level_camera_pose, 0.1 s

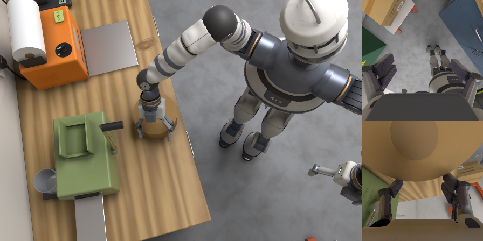R -91 1036 286, 4 87 -49, 100 -7 -4, 90. L 411 847 91, 0 100 0, -87 0 50, 120. Camera 1990, 0 95 31, 100 0 0
R477759322504587451600493496090 L603712273500600500413500550120

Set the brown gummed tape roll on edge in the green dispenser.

R480759332504590456600494496090
